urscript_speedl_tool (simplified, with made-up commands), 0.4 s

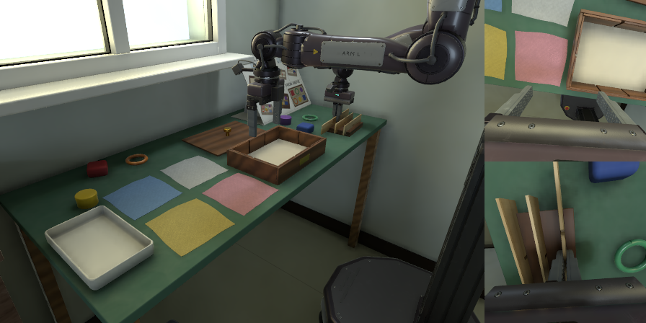R 399 444 1285, 0 100 0, -79 0 61, 4. L 62 302 818, 0 100 0, 59 0 81, 110. Base. Camera 482, 0 45 89, 100 0 0

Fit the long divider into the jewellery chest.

right: speedl(in_tool([0.001, -0.001, -0.035, 0.00, 0.00, 0.00]), a=5)
right: rq_move(255)
left: speedl(in_tool([0.000, 0.000, 0.000, 0.00, 0.00, 0.00]), a=5)
left: rq_move(0)
set_base([0.000, 0.000, 0.000])
